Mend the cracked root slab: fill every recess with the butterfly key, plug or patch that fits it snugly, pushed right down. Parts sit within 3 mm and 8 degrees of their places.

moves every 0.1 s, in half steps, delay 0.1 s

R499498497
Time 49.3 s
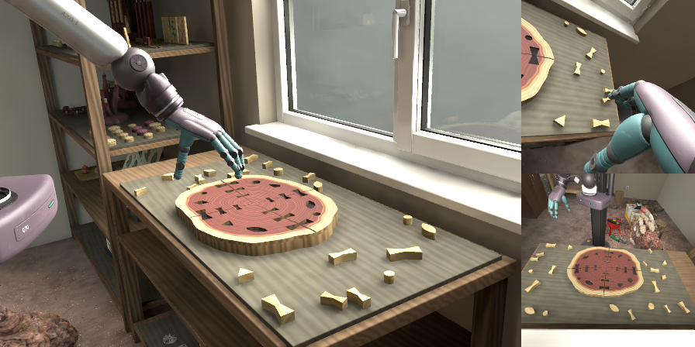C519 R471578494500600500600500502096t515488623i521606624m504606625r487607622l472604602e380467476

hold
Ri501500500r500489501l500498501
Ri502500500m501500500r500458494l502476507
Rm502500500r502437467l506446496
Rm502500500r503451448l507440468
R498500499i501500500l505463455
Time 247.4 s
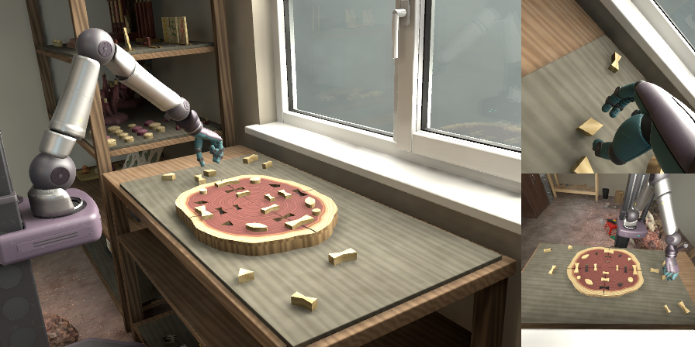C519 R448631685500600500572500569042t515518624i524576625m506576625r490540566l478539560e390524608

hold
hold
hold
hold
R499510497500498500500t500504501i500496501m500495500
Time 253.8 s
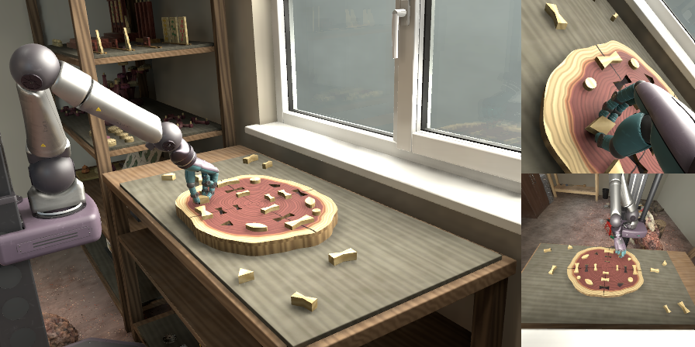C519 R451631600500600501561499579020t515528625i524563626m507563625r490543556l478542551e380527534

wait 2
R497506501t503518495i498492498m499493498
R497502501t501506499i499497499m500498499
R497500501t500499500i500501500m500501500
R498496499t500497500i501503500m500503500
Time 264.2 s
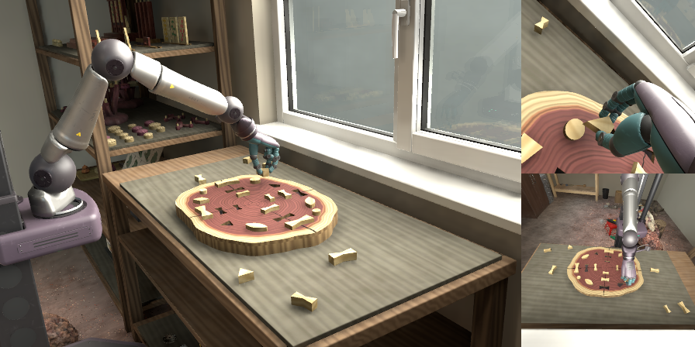C519 R497624632501600500582499558017t515531624i524563625m506564625r490542556l478542551e409529574

R535522466501512498500
R520520480501508498500
R508518488
hold
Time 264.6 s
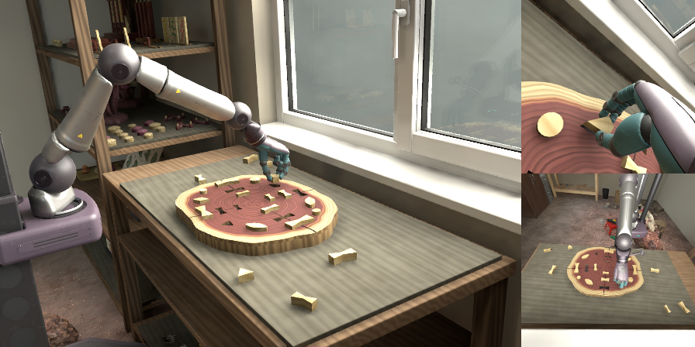C519 R504628626501600500586499552017t515531624i524563625m506564625r490542556l478542551e413532574

hold
R498502499
Rt500514496r500501499
hold
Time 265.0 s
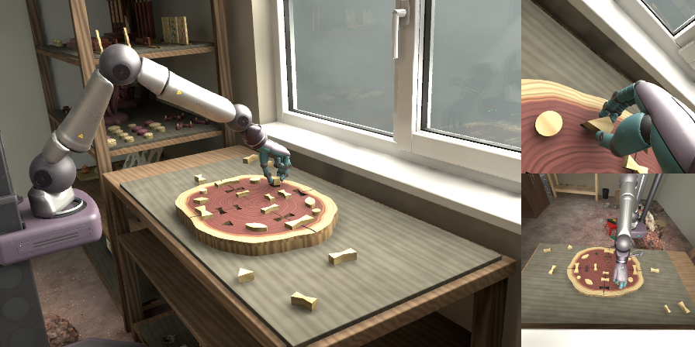C519 R504629626501600500586499551017t515531624i524563625m506564625r490542556l478542551e413532574

hold
hold
hold
R497498501
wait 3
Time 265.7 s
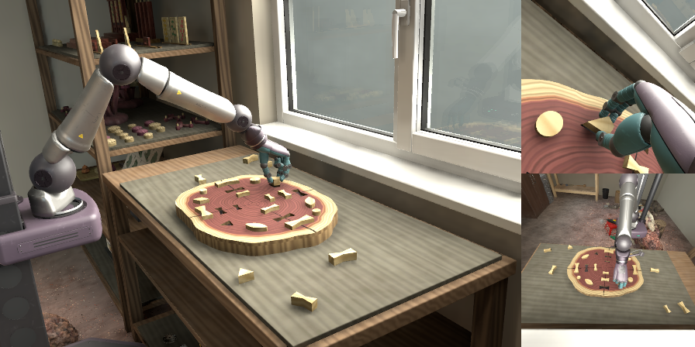C519 R504629626501600500586499552017t515531624i524563625m506564625r490543556l478542551e413532574

R498502499500502500500
R498506499
R498510499
R497512501
R497516501
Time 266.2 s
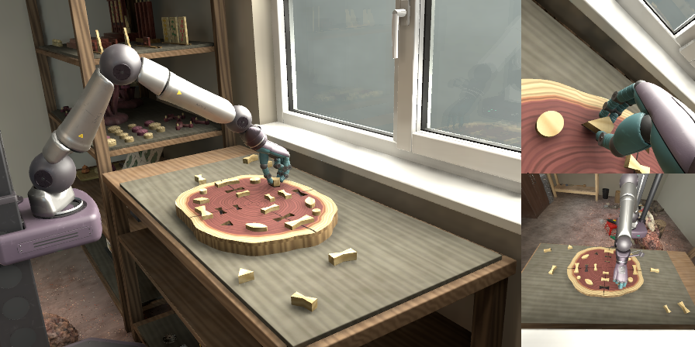C519 R504630626501600500586499551017t515531624i524563625m506564625r490543556l478542551e414532575

R497520501
R498518499t501515495i499493497
Rt502517494i499492497m499491497
Rt502519493i499491497
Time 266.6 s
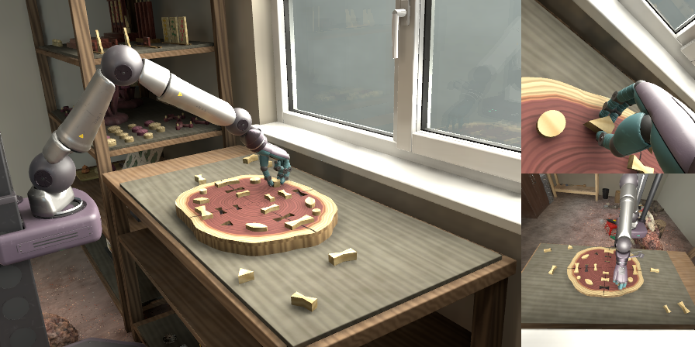C519 R504632627502600500586499551017t515531624i524563625m506564625r490543556l478542551e414533575

Rt502520493m500490496
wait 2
R498504499t501510497i499496499m500495498
R498500499t499500500i499500500m499500500
R498498499t500498500i500502500m499502500
R498494499t500496500i500504500m500504500
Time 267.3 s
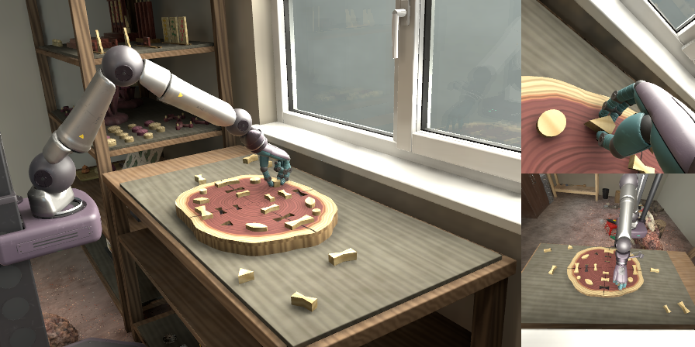C519 R504632627501600500586499551018t514531624i525563625m506564625r490543556l478542551e415533575

R497478497t500489500i500511500m500510500r500499502l500499501
R495462496498502499500t501487500i500512500m501511500r500498506l500500503
R484458486496502499500t501491500m501507500r500499504l500499503
R473468475492500497500i499503500r500497504l501497504
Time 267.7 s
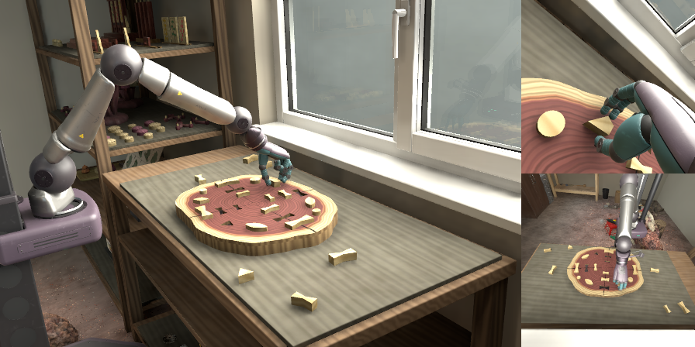C519 R504629626501600499586499551038t514521624i524573625m506574625r490542558l478541552e413532575

R466484469491500497500r500498504l501498504
R468496472l501499503
R479506482494500498500
R489512490r500501502l500500502
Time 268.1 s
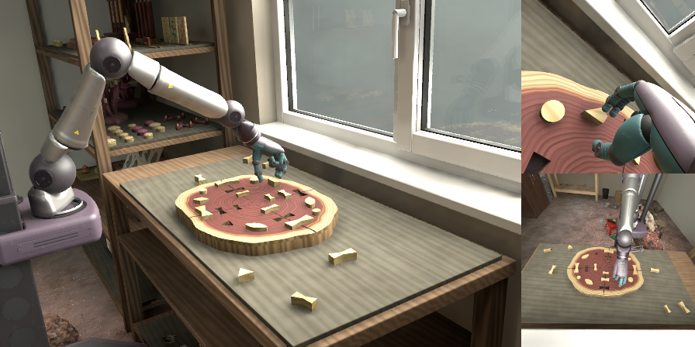C519 R499626622503600495586500550044t515517624i524576625m507576625r490539564l479539557e408528575

R495518496
R498524499
R498532499r500500501
R497542497i500501501
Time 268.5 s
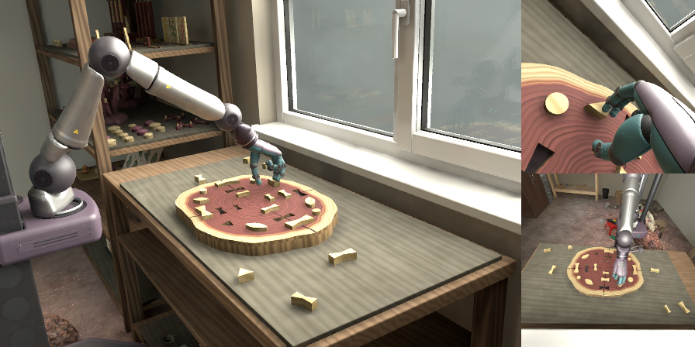C519 R498628621504600494586500550044t515517624i523575625m507576625r490540565l479539559e407528576

R496540499
R493536495i501503502
hold
Ri502505502
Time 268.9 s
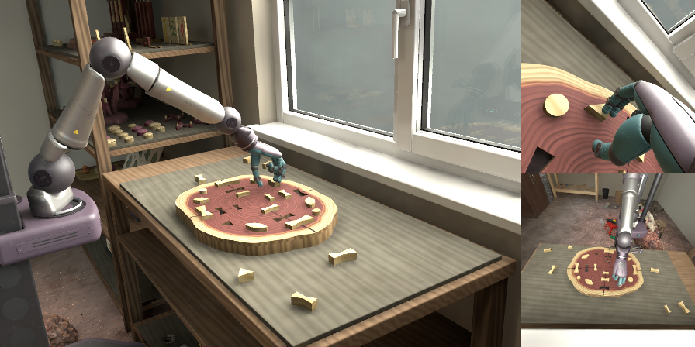C519 R499629622507600496586496550043t515517624i523573624m507576625r490540566l479539559e408528576

Ri501507502
Ri501508502
R493520495t500489500i501522501m500512500
R493498495t500485500i502530500m500516500
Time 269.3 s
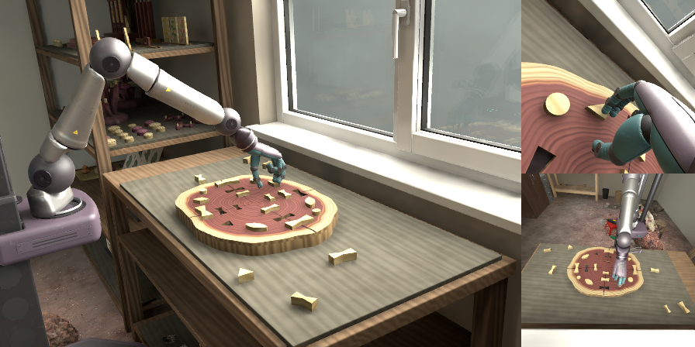C519 R499630622506600496586496550043t515516624i523572624m507577625r490540566l479539559e408528576

R496486501i502533499m500514500
R498480512496498505500i501530497
R495474532i499502499m500502500
R488478551500494500500i499489502
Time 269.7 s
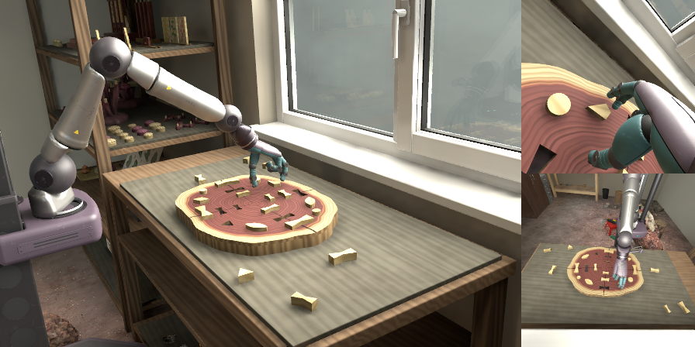C519 R498628622504600495586500551083t515502624i525607623m507593625r490540566l479539559e407528576

R486486576500492500500i499487502
R484492600502490501500i500492501
R481496620502488501500
R478498628503488503500
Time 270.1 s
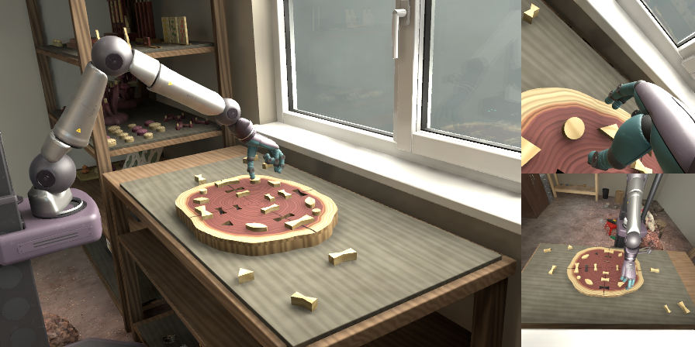C519 R496626638503600495583500555076t515502624i524592625m507593625r490540566l479539559e408528583

R477498632502486501500
R477498632502486501500
R477498632502486501500
R479500631504488501500
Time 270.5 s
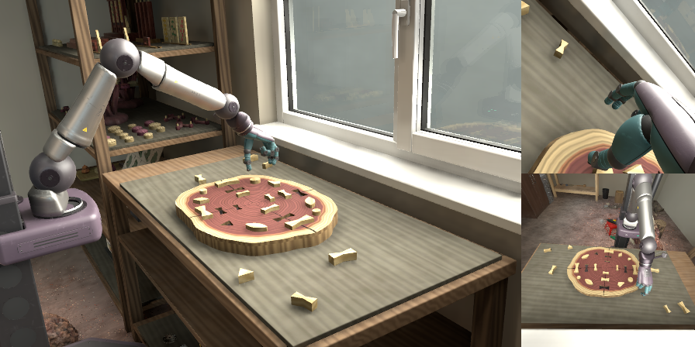C519 R492626656503600496579500561076t515502624i524592625m507593625r490540566l479539559e409530591

R479498631504486501500
R479500631504486501500e521538560
R477498630502486501500e521542560
R477498630502488501500e520546564
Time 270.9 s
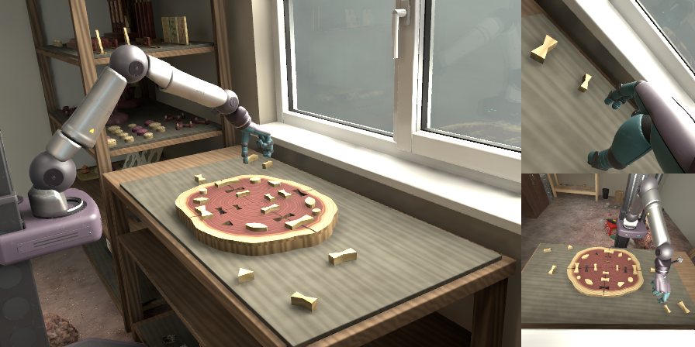C519 R489626678502600498574500567076t515502624i524592625m507593625r490540566l479539559e411535602

R477498632504488501500e518550570
R479498631504488501500
R479500626503486503500
R481502620502488501500
